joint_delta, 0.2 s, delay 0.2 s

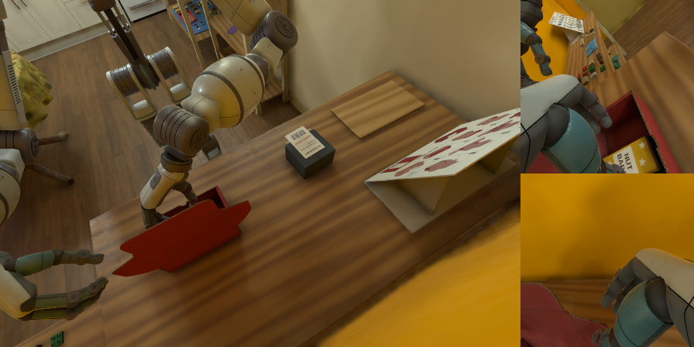R joints 23 31 0 101 63 -67 25, 690 -268 218, 3 71 -70, 100 -6 -1, 34, tips 21 31 153, 30 85 154, 5 85 155. L joints 52 26 -60 101 58 -63 -30, 606 -91 126, 19 0 -98, -8 100 -1, 59, tips 21 -18 153, 30 -97 155, 6 -97 154. Torso joints 561. Base. Camera 952 35 688, -49 18 -85, 50 86 -11

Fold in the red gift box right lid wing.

R500500500500499500500500t500500500 L470475543600287410837476t500488500i500511500m500511500 B500500500
